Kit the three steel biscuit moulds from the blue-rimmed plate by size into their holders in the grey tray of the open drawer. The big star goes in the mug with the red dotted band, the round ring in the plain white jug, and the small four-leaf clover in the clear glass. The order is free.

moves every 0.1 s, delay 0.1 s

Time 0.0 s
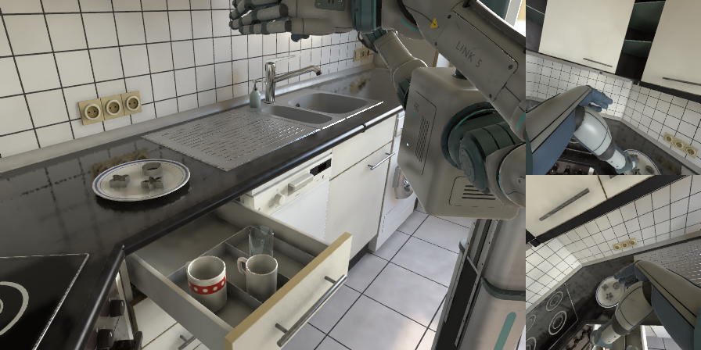C526 R501505471445552435436524573093t515490622i521603619m504605623r487605619l472601598e586519544 L503505402442543570581537545093t515510622i521397619m504395623r487394619l472398598e577537307

hold
Rm500499500
Ri498500500m500485501r500493502l500498501
Ri496500500m500461494r500464501l501481507
Ri495500500m501442477r501442485l504457503
Rm502448466r503438464l509439482
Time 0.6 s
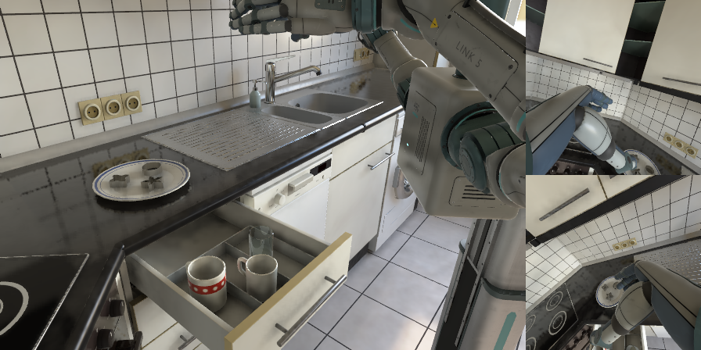C526 R501505471445552435436524573086t515490622i519603619m504579622r487584623l472591603e586519544 L503505402442543570581537545093t515510622i521397619m504395623r487394619l472398598e577537307

Rm502469470r504460461l509451468
Ri499500500m501489483r503483471
Rm501497493r501496487l503492483
Rt500501500l502498494
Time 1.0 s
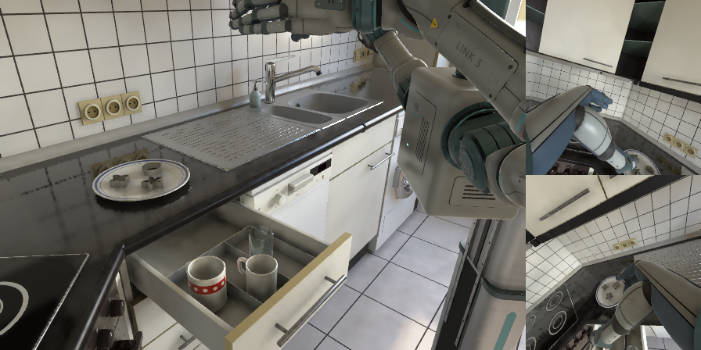C526 R501505471445552435436524573065t515490622i516603619m506537589r491532582l480534575e586519544 L503505402442543570581537545093t515510622i521397619m504395623r487394619l472398598e577537307

R497504501r500500498
R491511502501499500500i500499500r500500498l501500498
R483520504503499500500t500504501i500496501
R476529506504499499500t500509501i500492502m500499497r500499496l501499497
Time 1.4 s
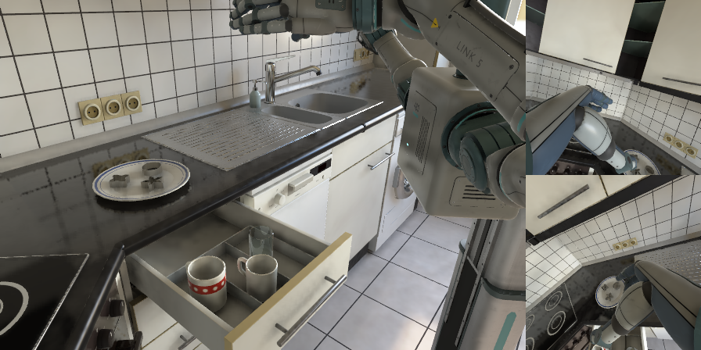C526 R499508471445553435435523573063t515491622i516602619m506536587r491532579l481532571e586520545 L503505402442543570581537545093t515510622i521397619m504395623r487394619l472398598e577537307

R471535507504498499500t500504501i500498501m500500499r500500499l501500500
R468537507505498499500t500511501i500491502m500499497r500499497l501500498
R468539507505499499500t500499499i500501500m500500502r500500501l501501501
R468539507505499499500t500503500i500498501m500500501
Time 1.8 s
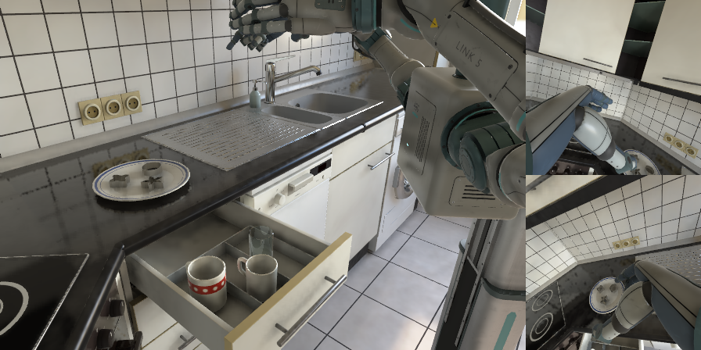C526 R486523474448558437434519572050t515500623i516595621m506536585r491531576l482532569e583523545 L503505402442543570581537545093t515510622i521397619m504395623r487394619l472398598e577537307

R468538507505498500500t500510500i500492502m500499498r500499497l501500498
R468538507505498500500t500502500i500497501m500501500r499500500l500500501
R468538508505498499500t500509499i500491501m500499497r500499497l501499498
R469538507505499499500t500495499i500503499m500501502r500501502l500501502
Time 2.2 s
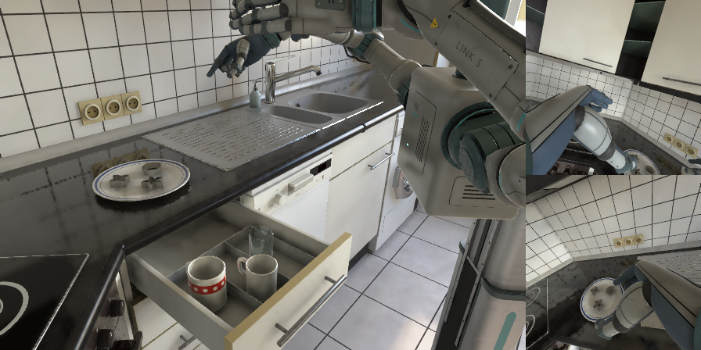C526 R472541477451563441432514572043t515505623i516591622m507536585r491531576l482532569e577526545 L503505402442543570581537545093t515510622i521397619m504395623r487394619l472398598e577537307

R469538507505499500500t500496499
R468538507505498500500t500496500i500502500l500501502
R467538507504498499500i500501500
R467538507504499499500t500502500i500496501e478509491
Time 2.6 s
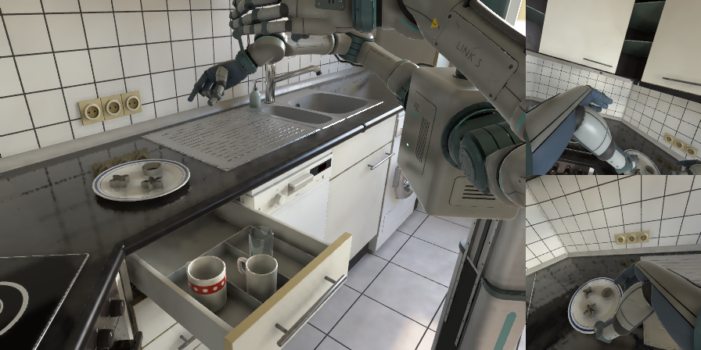C526 R459558480453568444430509570047t515502622i516592622m507536586r491532578l481533570e569528542 L503505402442543570581537545093t515510622i521397619m504395623r487394619l472398598e577537307

R468538507504499500500i500499500e477512490
R467537507504499500500i500502500e477512489
R467536507505499500500t500502500i499500500
R468535507505499500500t500510500i500491501m500499498r500499498l501499499
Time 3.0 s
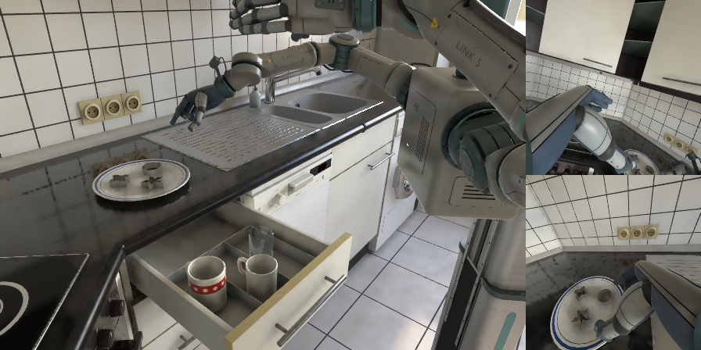C526 R444575483455572448428506569045t515504622i516592622m507536586r491532578l481533570e559533538 L503505402442543570581537545093t515510622i521397619m504395623r487394619l472398598e577536307

R469533507505499500500t500503500i500496501m500500501r500499500l501500501
R471529506505499499500t500505500i500495501m499500500l501500500
R476523505504499499500t500498500i500502500m500500501r500500501l500501501
R483516504503499500500
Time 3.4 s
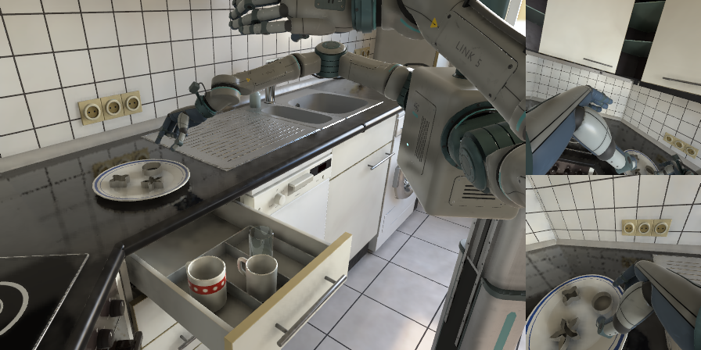C526 R432590486458577452426502568036t515510622i516586623m506536586r491531578l482532570e549537530 L503505402442543570581537545093t515510622i521397619m504395623r487394619l472398598e577536307

R490509502l500500501
hold
R499499500
hold
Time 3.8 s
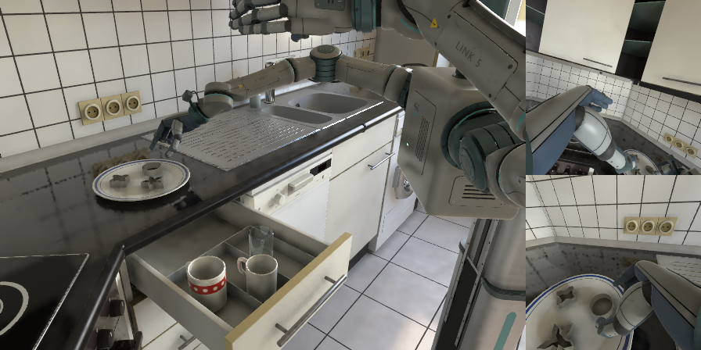C526 R428593487458578453426500567039t515508622i516587623m507536586r491531579l482532571e545540527 L503505402442543570581537545093t515510622i521397619m504395623r487394619l472398598e577536307

hold
R497506498
R494515496
R491521495
R491520494
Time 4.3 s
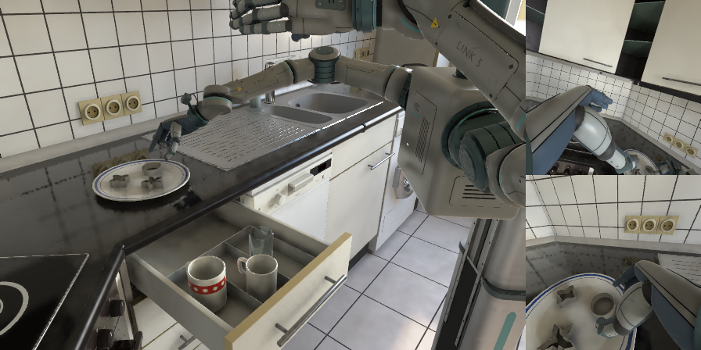C526 R427596486458578453426500567039t515508622i516587623m507536586r491531579l482532571e544541525 L503505402442543570581537545093t515510622i521397619m504395623r487394619l472398598e577537307

R492517494
R493514494
R496509495
hold
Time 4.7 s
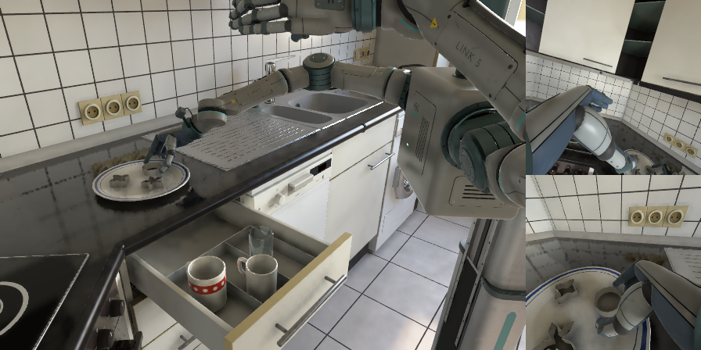C526 R423604484458578453426500567039t515508622i516587623m507536586r491531579l482532571e540545521 L503505402442543570581537545093t515510622i521397619m504395623r487394619l472398598e577536307

R500501500
R500500501t500502499i500498500
Rt500513499i500487500
Rt500512500i500488501
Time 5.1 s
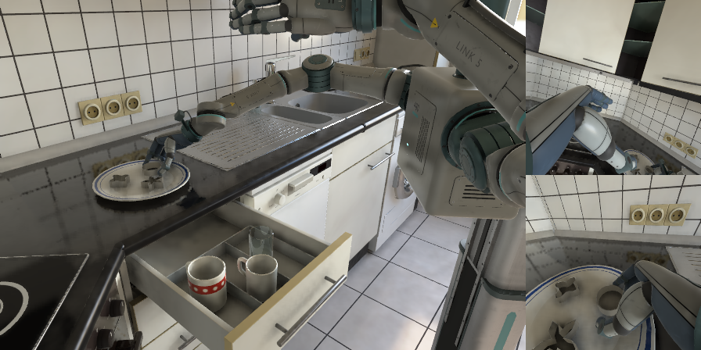C526 R423605483458578453426500567037t515509622i516586623m507536586r491531579l482532571e540546520 L503505402442543570581537545093t515510622i521397619m504395623r487394619l472398598e577537307

Rt500509500i500486500
R500500500t500501500i500490500
Rt500496500i500497500r500500499l501500499
Rt500503499i500495499m500499497r500499496l501500497
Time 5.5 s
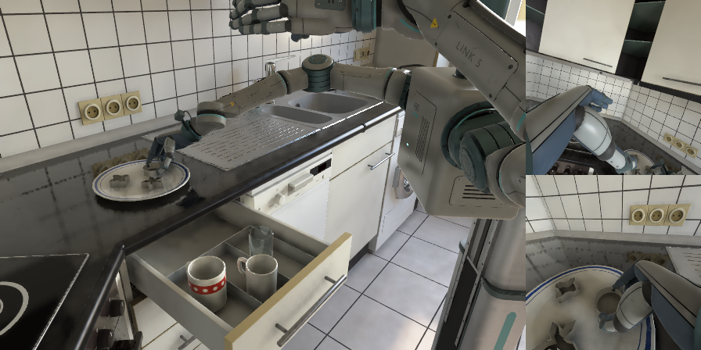C526 R423605483458578453426500567025t515515622i515574623m507536586r491531579l482532571e540546520 L503505402442543570581537545093t515510622i521397619m504395623r487394619l472398598e577537307

Rt501510498i501493499m500498496l502499496
Rm500498496r500499496l502499496
Rt501516497i501487498m500498496r500499496l502499496
Ri501486498m500498496r500499496l501499496
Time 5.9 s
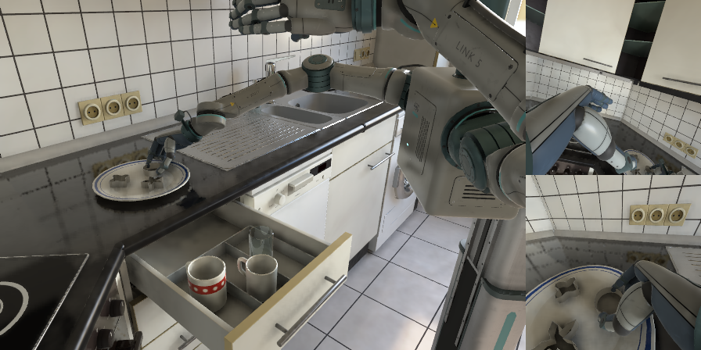C526 R423605483458578453426500567023t515516622i516573623m507534583r492530575l483531566e540546520 L503505402442543570581537545093t515510622i521397619m504395623r487394619l472398598e577537307

Rt500514498m500499496r500499496l501499496
Rt500513498m500499496r500499496l501499496
Rt500512498m500499496r500499496l501500497
R501493499m500499496r500499496l501500497
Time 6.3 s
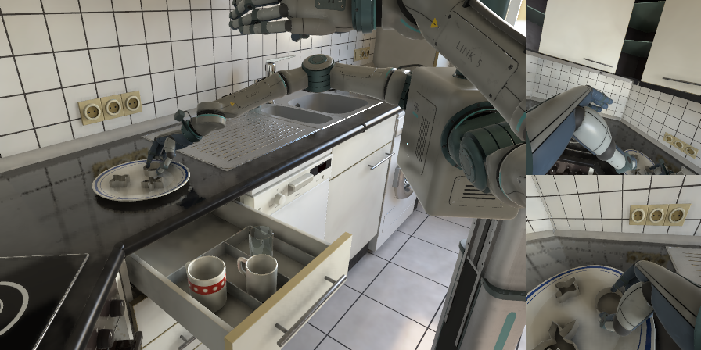C526 R423605483458578453426500567022t515516622i515572623m507533578r492529571l484530561e540546520 L503505402442543570581537545093t515510622i521397619m504395623r487394619l472398598e577537307

R502483498m500499496r500499496
R507473493502497499500
R515467484503494498500t501513498m500500497r500500496l500501499e507483507
R523472475503493498500
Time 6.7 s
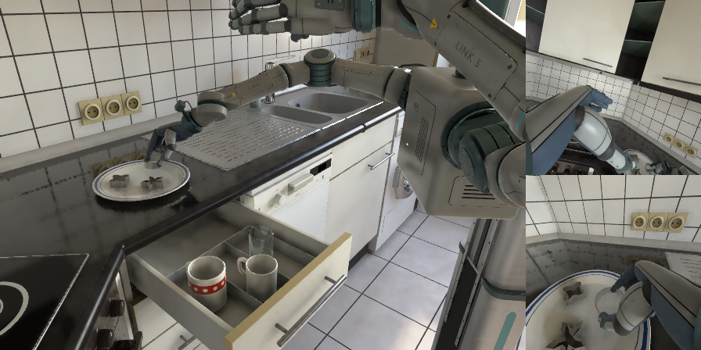C526 R425596481460579454424500565021t515516622i515572623m507532574r492528567l484530558e541542521 L503505402442543570581537545093t515510622i521397619m504395623r487394619l472398598e577537307

R531484468503493498500
R534495464503494498500m500501498r500501497
R534499463503494498500
R535501462503494497500
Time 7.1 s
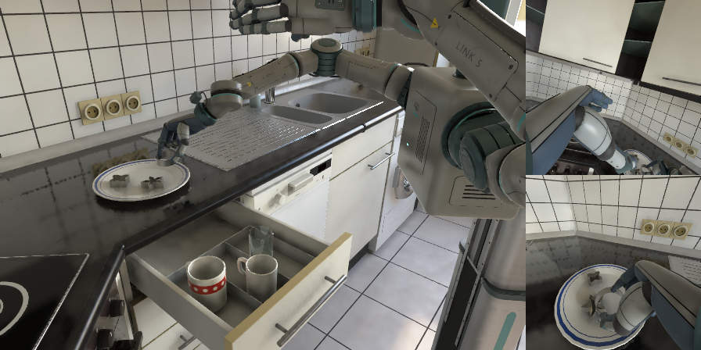C526 R439590467466582454418499558021t515516622i515572623m507532571r492528565l483531557e545535524 L503505402442543570581537545093t515510622i521397619m504395623r487394619l472398598e577537307

R535501462503494497500
R536501461505495497500
R535501462507496496500e495486486
R534501462509497494500e492484479
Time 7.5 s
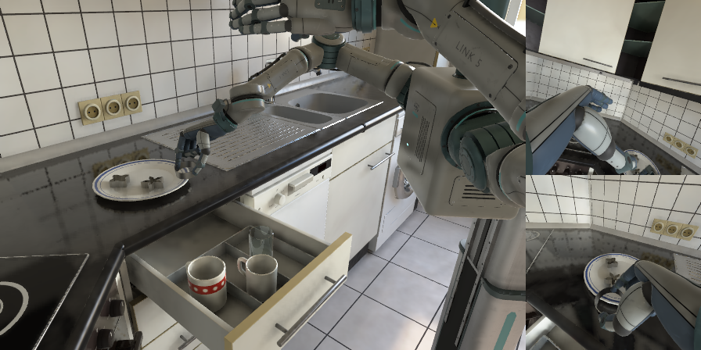C526 R455591450473586457414499551022t515516622i515572623m507533570r492529565l483531557e545529523 L503505402442543570581537545093t515510622i521397619m504395623r487394619l472398598e577537307

R534500462510498494500e491482474
R535500461510498495500
R535501461510497495500
R535501461510497494500
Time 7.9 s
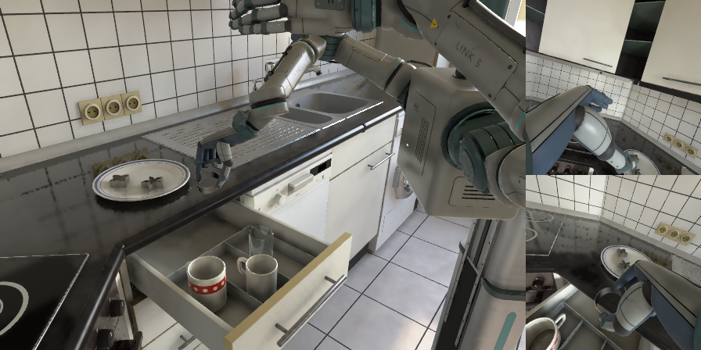C526 R471591433481593469412498548022t515516622i515572623m507533570r492529565l483531557e542522512 L503505402442543570581537545093t515510622i521397619m504395623r487394619l472398598e577537307

R534501461510497494500
R534503461511497495500
R534507462511497494500
R531515464511497494500
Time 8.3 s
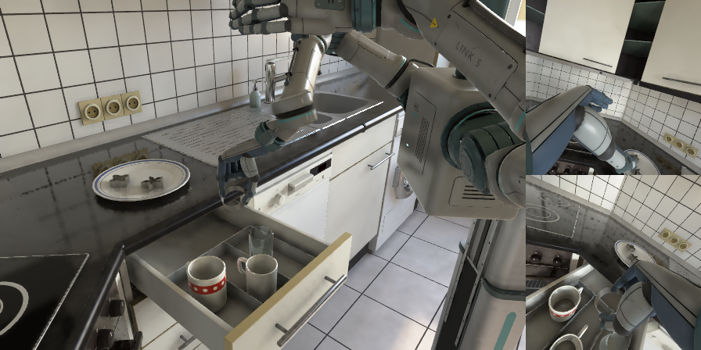C526 R486592417490598484410498543022t515516622i515572623m507533570r492529565l483531557e539515494 L503505402442543570581537545093t515510622i521397619m504395623r487394619l472398598e577537307

R526524469512497494500
R519532477511497494500
R511537486510497494500
R505534493508498495500
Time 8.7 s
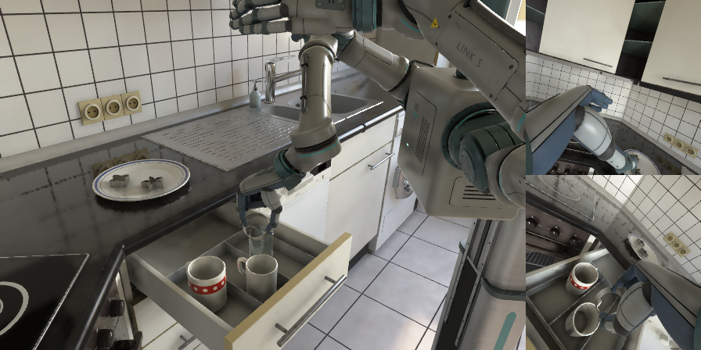C526 R497603406499600501408499539022t515516622i515572623m507533570r492529565l483531557e537516474 L503505402442543570581537545093t515510622i521397619m504395623r487394619l472398598e577537307

R501525497506498497500
R500514499
R500505500
R500501501500500500500
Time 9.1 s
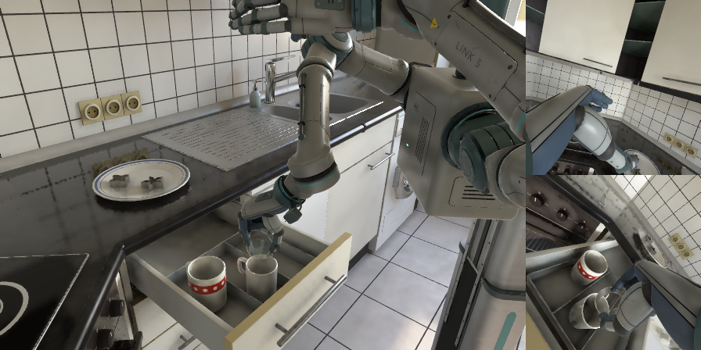C526 R498613404503600508407500537022t515516622i515572623m507533570r492529565l483531557e536522466 L503505402442543570581537545093t515510622i521397619m504395623r487394619l472398598e577537307

hold
hold
R500504501
R501511503
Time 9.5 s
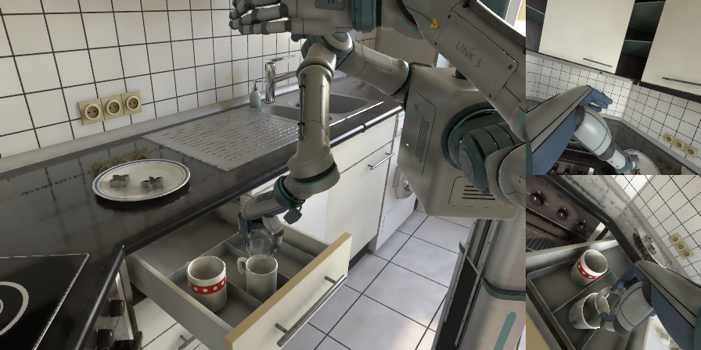C526 R498613405503600508407500537022t515516622i515572623m507533570r492529565l483531557e536522466 L503505402442543570581537545093t515510622i521397619m504395623r487394619l472398598e577537307

R502516504
R502516503
R501515501
R500514500i501488499
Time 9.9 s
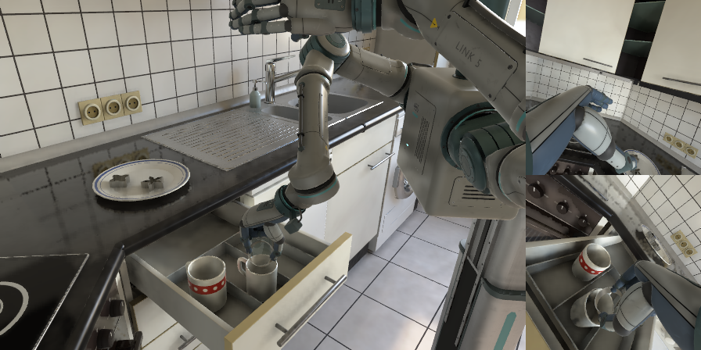C526 R499620406503600508407500537022t515516622i515572623m507533570r492529565l483531557e535524466 L503505402442543570581537545093t515510622i521397619m504395623r487394619l472398598e577537307

R500510500t500506499i500494499r500500499l500500501
Rt500499500i500500499r499500500l500500499
R500501500t500498500i500502500r499500500l501500500
Rt500496500i500504500r501500500l501500500
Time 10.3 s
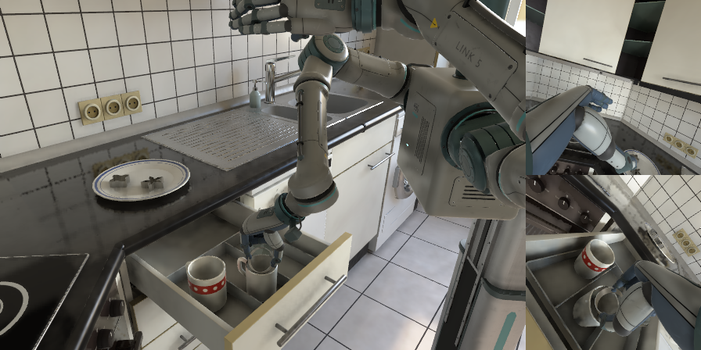C526 R499623406503600508407500537023t515515622i515574623m507533570r492529565l483531556e534527465 L503505402442543570581537545093t515510622i521397619m504395623r487394619l472398598e577537307

Rt500492500i500511500m500500504r500500503l500500502
Rt500494500m500501505r500501506l499500508
Rt500498500m500502511l499500507
Rt500502500i500502500m499502511l499501510
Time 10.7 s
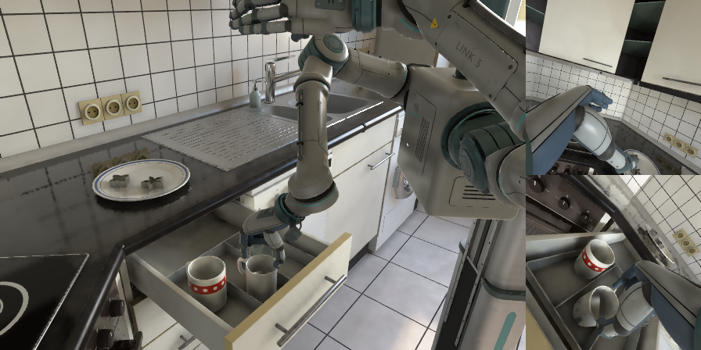C526 R499623406503600508407500537036t515508622i515584623m507533574r492529569l483531561e534527465 L503505402442543570581537545093t515510622i521397619m504395623r487394619l472398598e577537307

Rm499503510r499501503l500501506
Rr499501503l500501506
Rr499501503
Rm500501502r500501503
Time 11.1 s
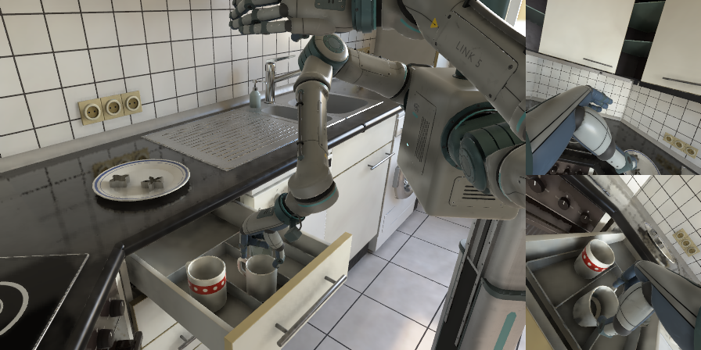C526 R499623406503600508407500537036t515510622i515585623m506536585r491531575l481531569e534527465 L503505402442543570581537545093t515510622i521397619m504395623r487394619l472398598e577537307

Rm500500501r500501503l501501502
R500492500
R500481500499500500500
R501467501495499501500
R501456502491498503500e505478530
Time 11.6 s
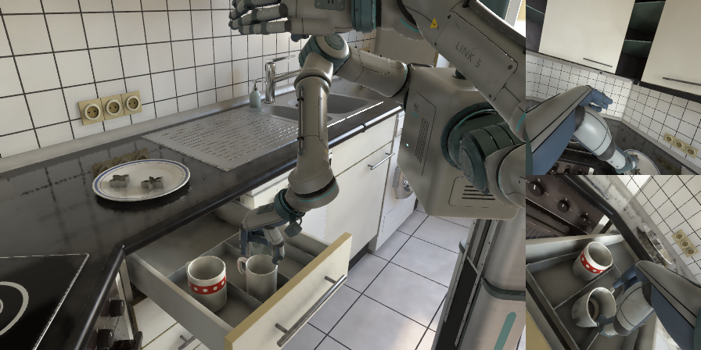C526 R499619406503600508407500537035t515510622i515585623m506536586r492532578l482532570e534525466 L503505402442543570581537545093t515510622i521397619m504395623r487394619l472398598e577537307

R499452505488497504500e506479539
R495451508486497505500e508482546
R487458516484497505500e508490553
R478469526484497505500
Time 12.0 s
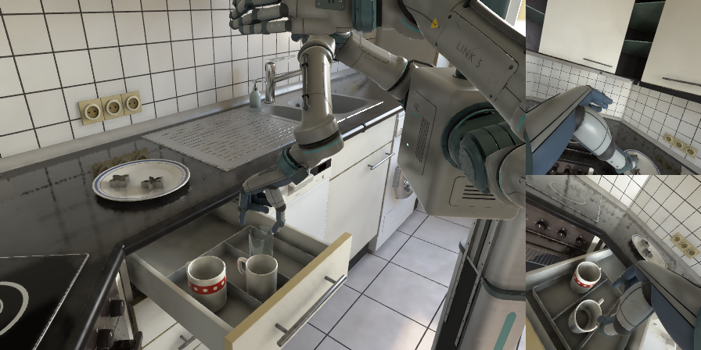C526 R498599407497600491406500533035t515510622i515585623m506536586r492532578l482532570e537516482 L503505402442543570581537545093t515510622i521397619m504395623r487394619l472398598e577537307

R470480533485497504500
R466490537487497504500
R464497538488497504500
R465500538488497504500
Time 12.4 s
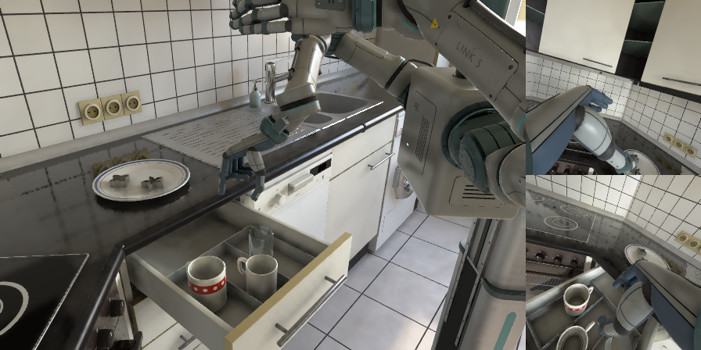C526 R485589420491594468404501529035t515510622i515585623m506536586r492532578l482532570e541518507 L503505402442543570581537545093t515510622i521397619m504395623r487394619l472398598e578537307

R464501539487498504500
R464501539487498504500
R463501539489497503500
R463501538493497502500e508520517
